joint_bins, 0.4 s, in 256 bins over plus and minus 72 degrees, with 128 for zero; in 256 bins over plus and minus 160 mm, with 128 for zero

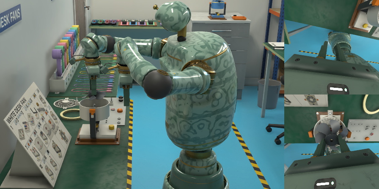R joints 104 18 -78 96 141 -129 -59, 483 -44 215, 0 -1 -100, 7 -100 1, 41. L joints 116 50 -82 131 152 -121 114, 367 185 242, -1 -1 -100, -18 -98 1, 26. Torso joints 247. Base. Camera 577 1683 807, -17 -93 -33, -98 17 1

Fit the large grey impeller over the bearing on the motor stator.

122 127 127 130 120 131 127 2 128 128 128 128 128 128 128 61 128 128 128 128
